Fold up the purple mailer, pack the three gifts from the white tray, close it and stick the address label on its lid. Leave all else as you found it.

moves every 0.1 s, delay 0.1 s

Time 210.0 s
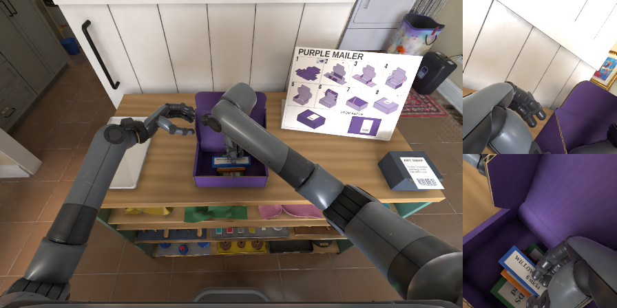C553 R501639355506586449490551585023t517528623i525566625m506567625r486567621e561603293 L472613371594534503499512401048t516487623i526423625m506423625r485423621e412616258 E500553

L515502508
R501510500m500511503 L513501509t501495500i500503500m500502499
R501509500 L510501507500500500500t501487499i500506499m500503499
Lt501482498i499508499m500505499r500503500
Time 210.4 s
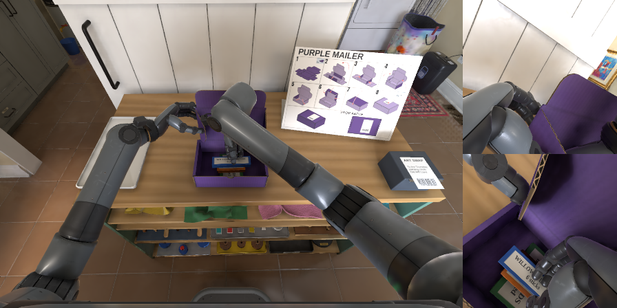C553 R501639355506586449490551585023t517528623i525566625m506567626r486567621e561602293 L479613372594534503498512401048t517488624i526423625m506423625r485423621e415616260 E500553

Ri501516501m500510502 Lt500499500i500498500m500499500r500500499
Li500496501r500499500
Lt500507501i500495501r500498500
Rm500509502 Lt500505500i500498500
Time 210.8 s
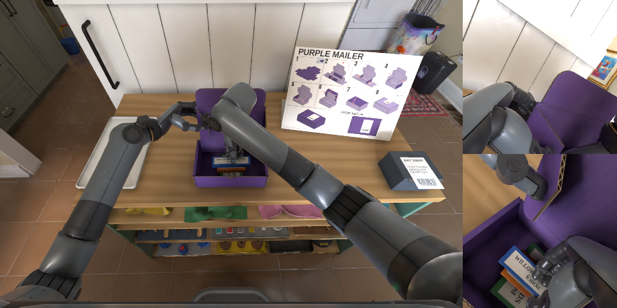C553 R501639355506586449490552585023t517528623i525567625m506568625r486567621e561603293 L480613372594534503498512401039t517481623i526425625m506425624r485423621e415617260 E500553

L500502503
R501510500 L500503505t500502500
Rm500508502
Ri501515502
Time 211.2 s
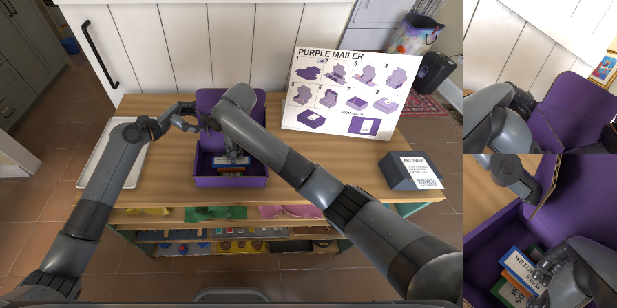C553 R501639355506586449490552585023t517528623i525567625m506567625r486567621e561603293 L480613373594534503498512401046t517486623i526423625m506424624r485423621e416616261 E500553

L501502503t500499500
R501509500 Lt500498500
hold
R501510500m500507502 Lt500499500
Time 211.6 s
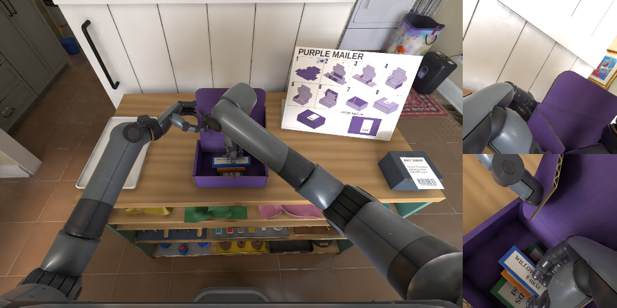C553 R501639355506586449490551585023t517528623i525567624m506567625r486567621e561603293 L480613373594534503498512401047t517486623i526423625m506424624r485423621e416616261 E500553

Li500505500m500504500r500505500
hold
Rm500507503 Lm500504500r500505500
Li500505500m500504500r500505500
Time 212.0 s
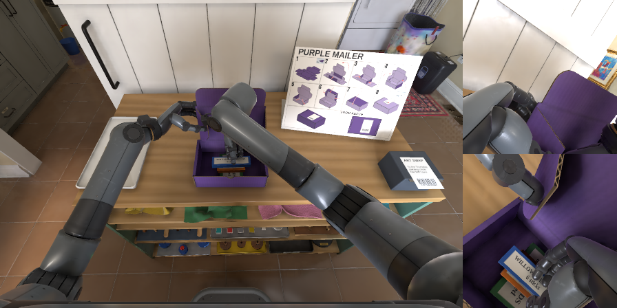C553 R501639355506586449490551585022t517528623i525566624m506567625r486567621e561603293 L480613373594534503498512401043t517486624i526427625m506427624r485427621e416616261 E500553

Ri501515503 Li500505500m500504500r500505500
Lm500504500r500505500
Li500499500m500504500r500505500
Rm500507502 Lm500504500r500505500
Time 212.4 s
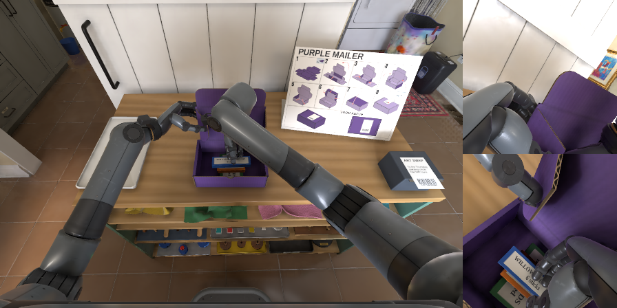C553 R501639355506586449490551585022t517528623i525565625m506567625r486567621e561602293 L480613373594534503498512401039t517487624i526430625m506431624r486432621e416616261 E500553

Lm500504500r500505500
Lt500497500i500501500m500499500r500502500
Ri501516501 Lt501490499i500505499m500500499
Lt501489499r500501500
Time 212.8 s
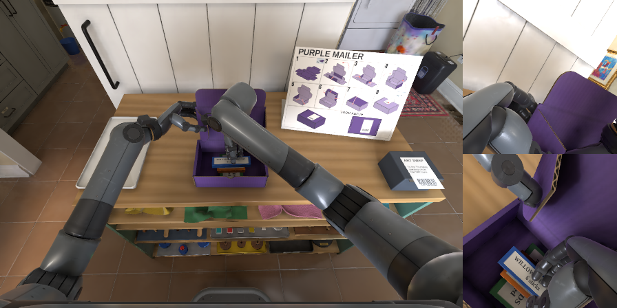C553 R501639355506586449490551585022t517528623i525565625m506567625r486567621e561602293 L480613373594534503498512401039t517487624i526429625m506433624r486436621e416616261 E500553

Ri502517501m500506501 L500502503i500505499m500502500
Lt500493499i500506499m500503500r500503499
Lt500493499i499507499m500504500r500503499
Lt500492499i499508499
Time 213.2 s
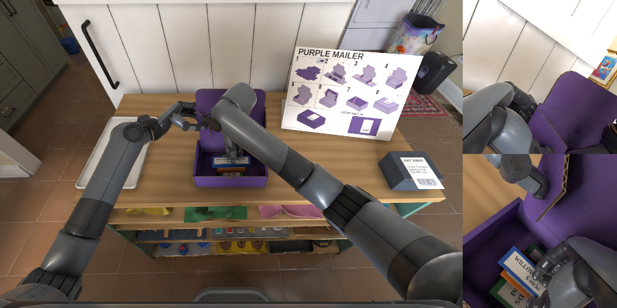C553 R501639355506586449490551585022t517528623i525566624m506566624r486567621e561602293 L480613373594534503498512401029t517479623i525433624m506435624r486438621e416616261 E500553

L501502503t501491499m500504500r500501500
Lt501490498i499507498m500504499
Lt501490498i499508498m500504499
Lt500490498i499509498m500505499r500501500
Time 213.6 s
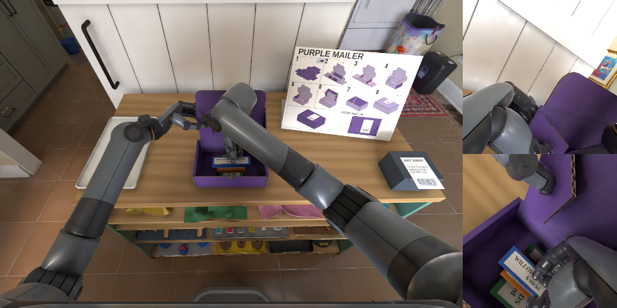C553 R501639355506586449490551585022t517528623i525566624m506566624r486567621e561603293 L480613373594534503498512401019t517473622i525438624m506439624r486439621e416616261 E500553

Lt500490498i499509498m500505499
Rm500506502 L500501503t501490498i499510497m500505499
R501510500m500506502 Lt501490498i499511497m500506498r500501500
Rm500505503 L500502502t501490498i499511497m500506499r500502500
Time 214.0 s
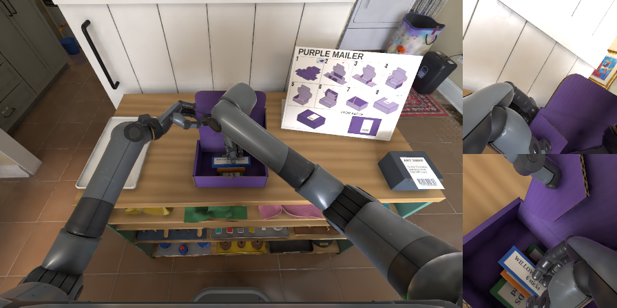C553 R501639355506586449490551585022t517528623i525566624m506567624r486567621e561603293 L480613374594534503498512401009t517467622i525441623m506442623r486440621e416616262 E500553

Lt501490497i499511496m500506498
Ri502517503 Lt501489497i499512496m500507498
Lt501489496i499512495m500508497r500502499
Li499513495
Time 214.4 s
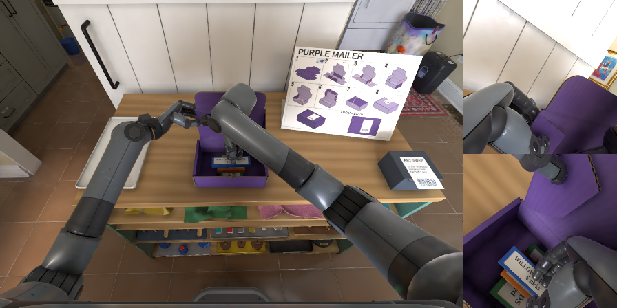C553 R501639355506586450490551586021t517528623i525565624m506566625r486567621e561603293 L480613374594534503499513401002t517463621i524444623m506445623r486442620e416616262 E500553

Lt501488496i499513495m500508497
Ri502518502m500507502
Ri502519502
R501506499t500494500i502525501m500514501r500506500 Lm500508496
R501501498t500489500i503532499m500519500r499511500
R500497493502500500500i503532498m500520500
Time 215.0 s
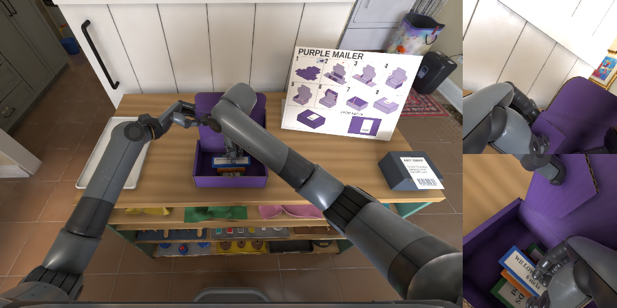C553 R501638354506586449490551585028t517525623i525569625m506570625r485569621e561603293 L480613374594534503498513401001t517464622i524446623m506446624r487443620e416616262 E500553

R497495488509500500500i503529497m500516499
R497495484513500500500m500505499
R500494482515499502500i501511499m500494500
R505492482515498504500i499492501m500490500 L500502500500500500500
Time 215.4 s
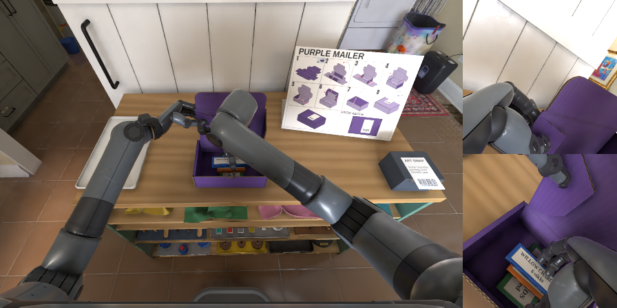C553 R500635349506593463490537592059t517517623i528599623m506587624r485577621e565606287 L480613373594534503498512401001t517464622i524446623m506447623r487443620e416616261 E500553

R509491483514498506500i498481502 Lt501485495i499513495m500509496
R516492486513496508500i498480502
R523493488511494509500i499487501m500498500
R530493492510492509500i499494500
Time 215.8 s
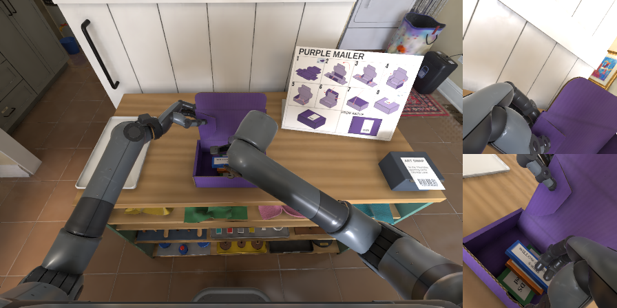C553 R505632342497599484483515597046t517517623i527581625m506578624r485578621e577611275 L481613373594534503498513401001t517464622i524447624m506447624r487443620e416616261 E500553

R534494495508491510500e541495464
R537495497507490511500i500499500
R539496499506490511500
R536496502504495512500
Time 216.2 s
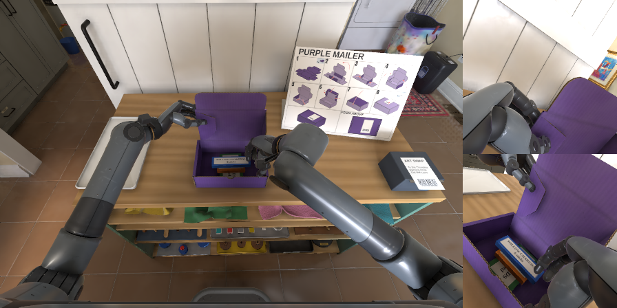C553 R520629340483599496468499595044t517517623i526577625m506577625r485578621e594610259 L480613373594534503498513401001t517465622i524447624m506448624r487443620e416616261 E500553

R530495507501504514500
R525495510498509515500
R523495511498509516500
R521495511498509517500
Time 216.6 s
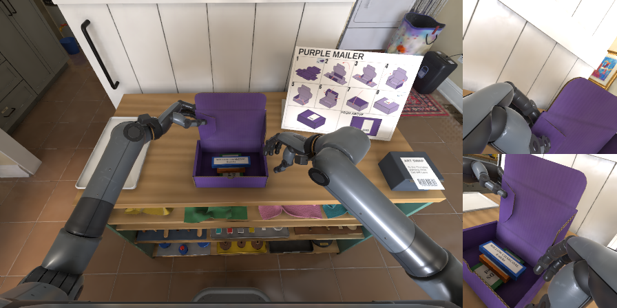C553 R532626343462593499474491596044t517517623i526577625m506577625r485578621e601607246 L480613374594534503498512401001t517465622i524447624m506448624r487443620e416616261 E500553

R520495510498508517500
R518494509498507517500
R516494509498507517500
R513494509498506517500
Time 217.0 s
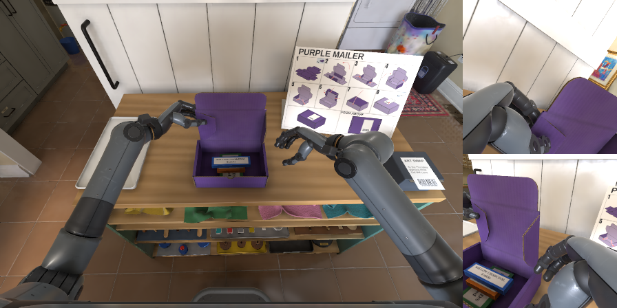C553 R540623347440580502489488599044t517517623i526577625m506577625r485578621e601608239 L480613374594534503498513401001t517465622i524447624m506448624r487443620e416616261 E500553

R510494509499505517500
R508493508499503518500 Lt500485495i499511496
R505493508499502519500
R497493515499501518500
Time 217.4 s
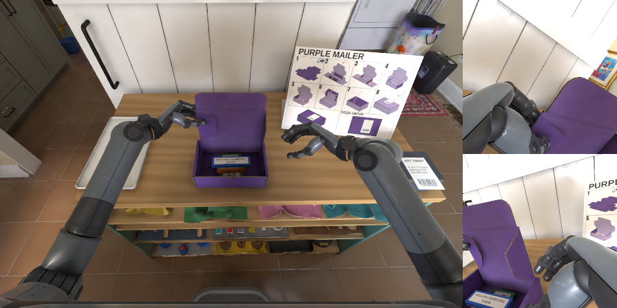C553 R544619351421561506498488599044t517517623i526577625m506577625r485578621e599609237 L480613374594534503498513401001t516465622i524447624m506448624r487443620e416616261 E500553

R488493526499500517500
R482493536499499515500
R477494542500499513500
R474496530500499509500
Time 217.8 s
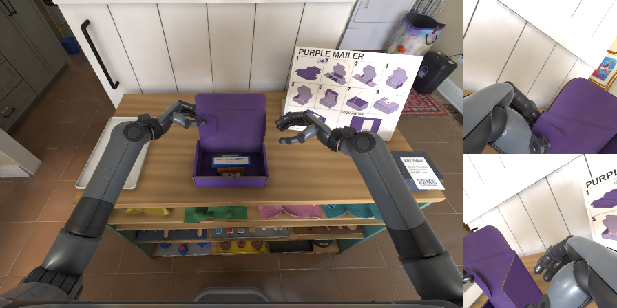C553 R538615364408539504500489599044t517517623i526577625m506577625r485578621e594613246 L480613374594534503499513401001t516465622i524447624m506448624r487443620e416616261 E500553

R475499509
R478501498
R481500498
R483500502
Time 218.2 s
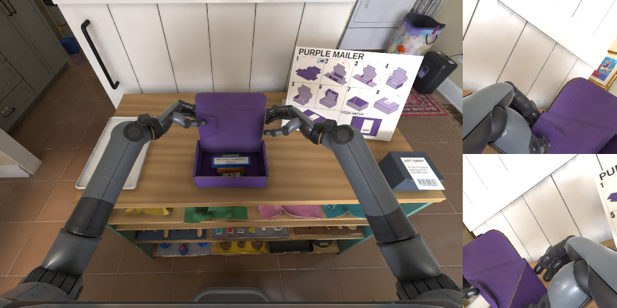C553 R527614368406534504500489599044t517517623i526577625m506577625r485578621e588615254 L480613374594534503498513401001t516465622i524447624m506448624r487443620e416616261 E500553

R486500506
R491500505
R496500502
Rt500499501
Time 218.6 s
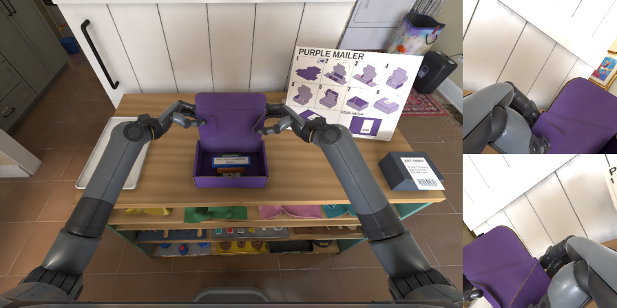C553 R522614370406534504500489599044t517517623i526577625m506577625r485578621e586615256 L480613373594534503498512401001t516465622i524447624m506448624r487443620e416616261 E500553

hold
Ri500499500
Ri499494500m500495500r500495500 Li499511495m500509495
R500501501
Ri499494500m500495500
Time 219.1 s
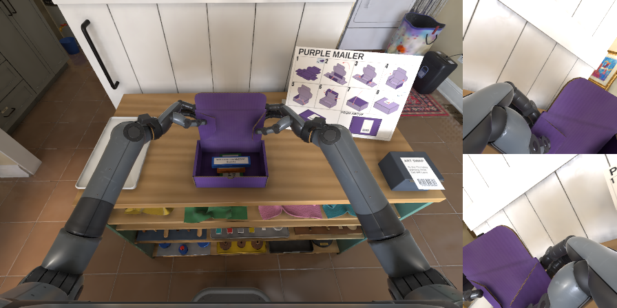C553 R522614370406534504500489599042t516515624i526574625m506575625r485575621e586615256 L480613374594534503498512401001t516465622i524447624m506448624r487443620e416616261 E500553

Ri499494500m500495500r500496500
Rt500501499i499494500m500495500r500496500
Ri499494500m500495500r500496500
Ri499494500m500495500r500496500
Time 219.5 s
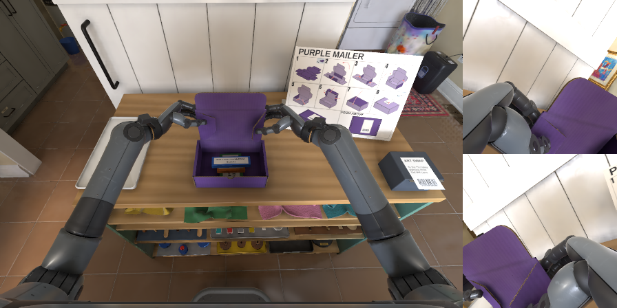C553 R522614370406534504500489599036t517515624i525567625m506568625r485570621e586615256 L480613374594534503498513401001t516465622i524447624m506448624r487443620e416616261 E500553

Rm500495500r500496500
Ri500499499m500495500r500496500
Rm500495500r500496500
Rt501507500i499494499m500499500r501494500
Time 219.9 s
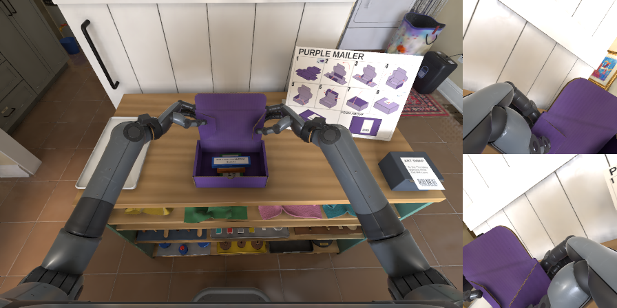C553 R522614370406534504500489599032t516515623i525565625m506563625r486565621e586615256 L480613373594534503498512401001t516465622i524447624m506448624r487443620e416616261 E500553

Rt501516498i499489497m500497498r501492500
Rt502524496i499484496m500495497
Rt502522495i499485495m500494497
Rt501517496i499484495m500493499r500497500
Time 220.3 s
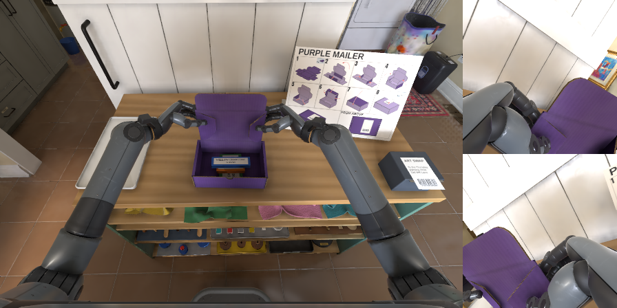C553 R522614370406534504500489599013t517530622i525558624m506560623r486558621e586615257 L480613373594534503498512401001t516465622i524447624m506448624r487443620e416616261 E500553

R500500501i499485495m500494499r500495500
Ri499485495m500495500r501494500
R500501501t501510497i499484495m500495499r501494500
Rt501512496m500495499r500495500
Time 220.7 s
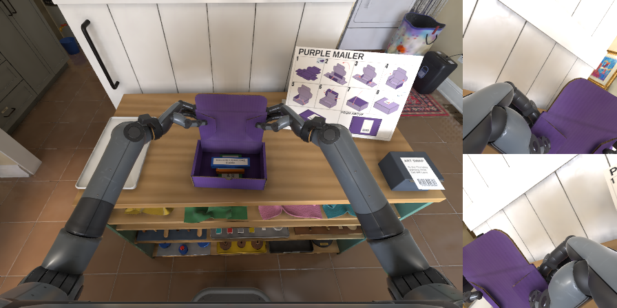C553 R522614370406534504500489599002t517535621i524553624m506554623r487552621e586615257 L481613373594534502498512401001t516465622i524448624m506448624r487443620e416616261 E500553

Rt501514496i499484494m500494499r500496500
Rt501516495i499483494m500494499r500496498
Rr500496498
R498502501t501517494m500495498r500496498
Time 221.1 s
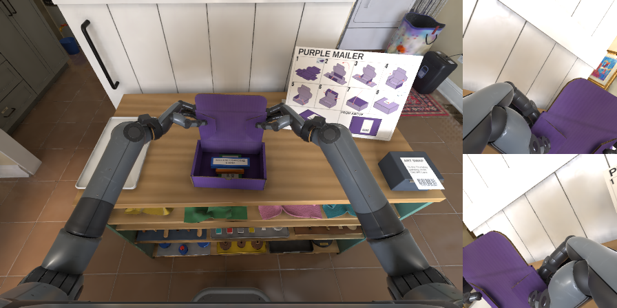C553 R522614371406534504500488599001t517533622i524551625m506551623r487549621e586615257 L480613373594534503498512401001t516465622i524448624m506448624r487443620e416616261 E500553

hold
Rt501519493r500498499
hold
Lt500485495i499509496m500510494
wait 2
R497503495502499500500 L501503498502503500500
R497503490504498499500 L502504495504507501500
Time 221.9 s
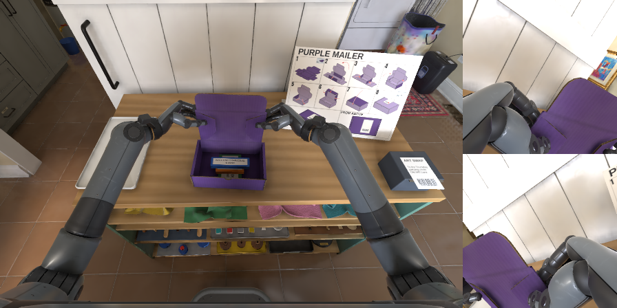C553 R522614371406534504500488599001t517533622i524550625m506550623r487549621e586615257 L480613373594534502498513401001t516465622i524447624m506448624r487443620e416616261 E500553

R496504485507497498500 L503505492507510502500
R496505481510495498500t501518494m500495497r500498499 L503506489510512502500
R496507481511494497500 L503507487512512502500
R496508483512492496500 L503508488513510502500
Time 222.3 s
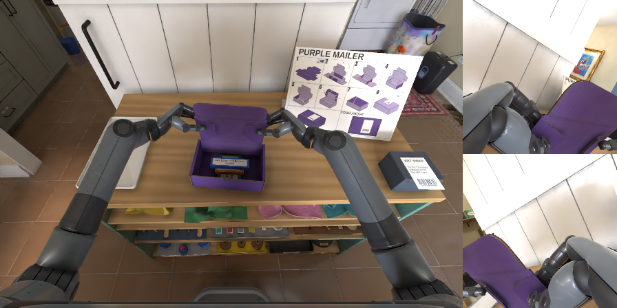C553 R522615364407536504495476597001t516533623i524550625m506550623r487549621e587616252 L481614369593536492483525405001t515466623i524448623m506449623r487443620e414615262 E500553

R497509485513491496500i499487494 L503509488513509502500
R497510487514491495500 L503510487514508503500
R497511487514492495500 L503511487514508504500t502482494i500507497m500508495
R499512487513492494500 L504512488514508504500
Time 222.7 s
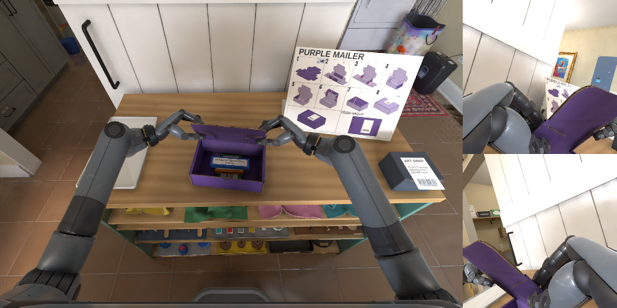C553 R521617357409542502482457589001t516531623i524549624m506549623r487548620e587617249 L480616363590541489470543415001t515467623i524449623m506449623r487443620e415616261 E500553

R499513489513492493500 L504512490514508505500
R499513489513492493500i499489495r500499500 L503512490514507505500
R499515489513493493500 L502513490514506505500i500505498
R499515491512493493500 L503514491513506506500
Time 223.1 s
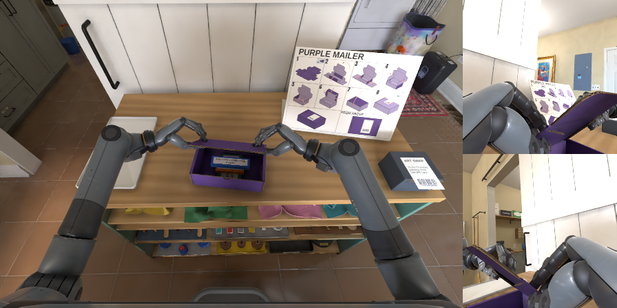C553 R521621352414550502469443576003t516530623i524549624m506551623r487549621e586617247 L480621357586549490459558430002t515468623i524450623m506448622r487443620e416617259 E500553

R499514493509494493500 L503512493511505506500
R500512495506495494500 L503510495508504504500
R500509498503497496500 L503507498
Rm500492496
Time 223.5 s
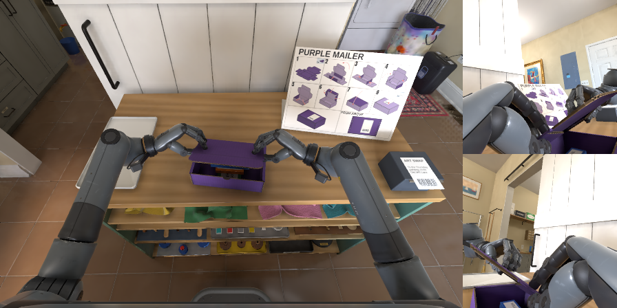C553 R520625349418557506460435564004t516530623i524550625m506552623r487549621e585618246 L480624354583555494452566442004t515469623i524450623m506447622r487443620e417618258 E500553

hold
hold
R504504499497497496500t501511497i500494498m500496498r500499500
R506503498496495493500t500501500i500499500m500500501r500500501
R506503498495494491500t500499500i500501500m500501500r500501500 L502503501499501502500t503479493i500504498m500509496
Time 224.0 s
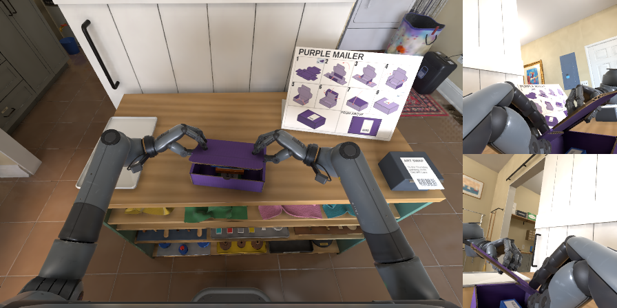C553 R521625349419558505458436564005t516530623i524551625m506552623r487550621e586618246 L480625354583555494452566442004t515469623i524450623m506447622r487443620e417618258 E500553

R505502499494493489500t500499500i500502500r500501499
R504501500493491487500t500500499i500500499m500500498r500501498 L501502501
R503501500493490485500t500500499i500504500m500501499r500502499
R504500500493491484500t501496499i501512498m500510499r499514501
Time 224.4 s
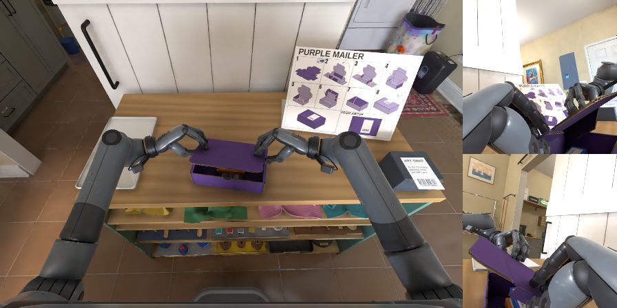C553 R522625347428569492443448563014t515524624i524554626m506556624r487553621e592613252 L481625354583555494452566443004t514468623i524449622m506446623r487443620e417618257 E500553

R504500500493491485500t502490499i502521496m500518499r498517500
R503499500493491485500t502485499i503528493m500523499r498519500
R502498501494491485500t501491500i502524496m500514501r499511499
R502496502494491485500t500498500i501508501m500505501r499509500
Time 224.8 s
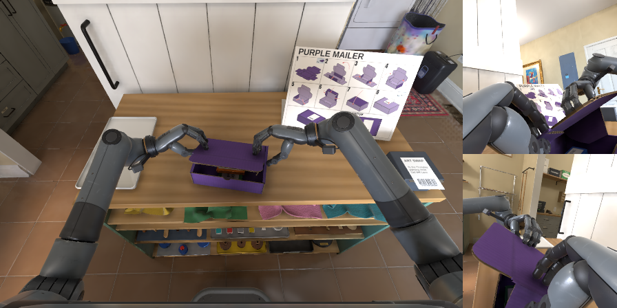C553 R524626346447581475425469558040t517516623i526573623m506573623r485569621e597606262 L480625354583555494452566443004t514468623i524449623m506446623r487443620e417618258 E500553

R502496502494491485500t500504501i500496503 Lt505480493
R501496502494491486500i499492503
R501497502494492487500
R501498501497495491500
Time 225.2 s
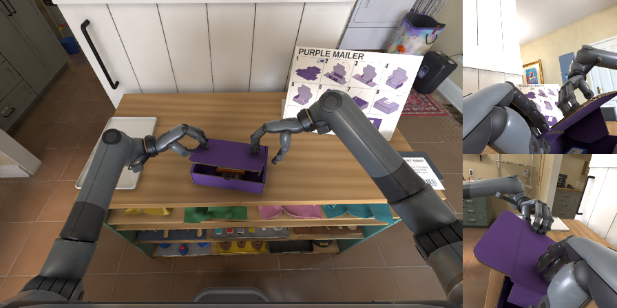C553 R525624346470587461413492549048t517515623i527580624m506578624r485577621e598599275 L480625354583555494452566443004t515467623i524449623m506446623r487443620e417618258 E500553

hold
R500500500500500500500
hold
R500500500 L500500500500500500500
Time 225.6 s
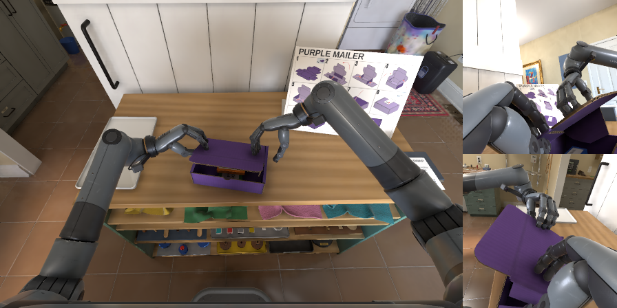C553 R526624347479588458411500545046t517516624i526578625m506578624r485577621e597597279 L481625354583555494452566443004t515467623i524449623m506446623r487443620e417618258 E500553

Ri500499500
hold
Ri500498500
L500500500500500500500
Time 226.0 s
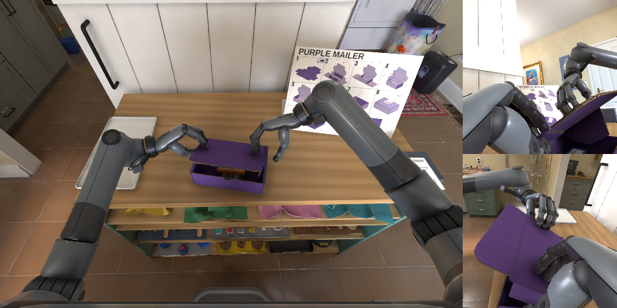C553 R526624347478588458411500546046t517516624i526578625m506578624r485577621e597597278 L480625354584555494452567443003t515467623i524449623m506446623r487443620e417618257 E500553

hold
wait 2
Lt505481494i500505499m500509496
R498501500499498496500 Lt502491497i500502499m500504498
R497501500499496494500 Lt500501500i500500499m500500499
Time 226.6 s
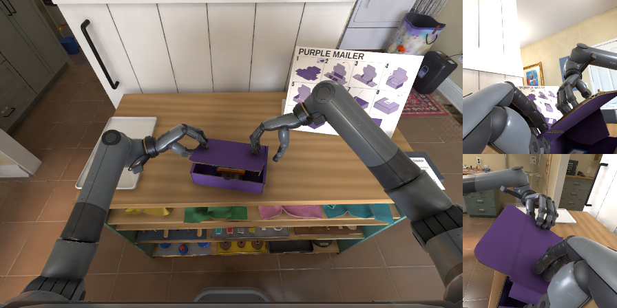C553 R526624347478588458411500546046t517516624i526578625m506578624r485577621e597597278 L480625354584554494453568443003t515467623i524449623m506446623r487443620e418618257 E500553

R497501500 Li500499500m500499500r500499500
R499502499500499498500 Lt500501500i500498500m500497500r500498500
R500501499 Lt500501500i500497501m500497501r500497500
L500499500t500501499i500496500m500496500r500496500
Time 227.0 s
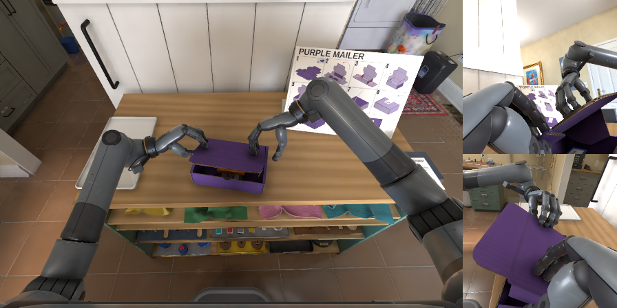C553 R525624347485589456410505542045t517516624i526576625m506578624r485577621e596595281 L481625354584554494453567443008t515471623i524448623m506446623r486442620e418618257 E500553

L495500500499500502500t502506499i501487501m500488501r499490501
Ri500501500 L489501500498501503500t503512499i502481501m500483501r499489501
L484501501t503519499i502478501m500483501r499485501
L479501501t502523499i502479501m500483501r498482501
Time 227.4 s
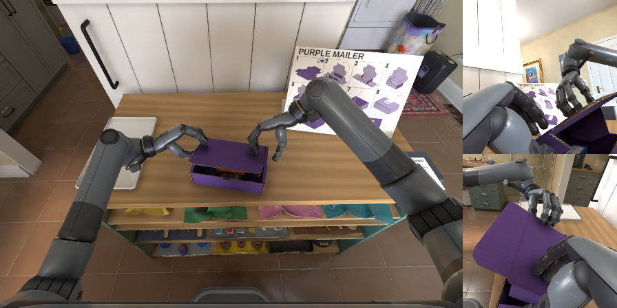C553 R525624347485589456410505542045t517516624i526576625m506578624r485577621e596595281 L478625354582556493451565442027t516478623i525436624m506434624r486433620e416617258 E500553

L472501501t500518501i502480501m500481501r499484501
R500501499501500499500 L468498502500500501500t500515501i502481501m500479501r498480500
R497503497503497493500i500501500 L477488507501501507500t500513500i502483500m500479500r498480500
R495507495507495488500 L490478511502503513500t500511498i502485498m500482499r498483499
